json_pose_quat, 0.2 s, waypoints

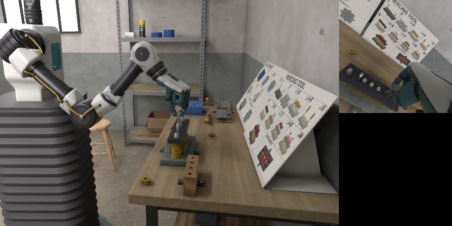R 588 -276 160, 2 0 -100, 99 -15 2, 1, tips 15 34 124, 16 56 126, 6 44 64, -10 41 58, -22 41 52. Base. Camera 572 -1125 411, -2 96 -28, 100 2 -1
{"arm": {"position": [0.588, -0.276, 0.160], "rotation": [0.009, 0.758, 0.652, 0.009], "gripper": 0.001, "thumb": [0.015, 0.034, 0.124], "index": [0.016, 0.056, 0.126], "middle": [0.006, 0.044, 0.064], "ring": [-0.010, 0.041, 0.058], "little": [-0.022, 0.041, 0.052]}, "base": [0.000, 0.000, 0.000]}

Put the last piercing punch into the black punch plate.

{"arm": {"position": [0.588, -0.276, 0.155], "rotation": [0.008, 0.758, 0.652, 0.008], "gripper": 0.000, "thumb": [0.015, 0.042, 0.122], "index": [0.017, 0.048, 0.123], "little": [-0.021, 0.040, 0.053]}}
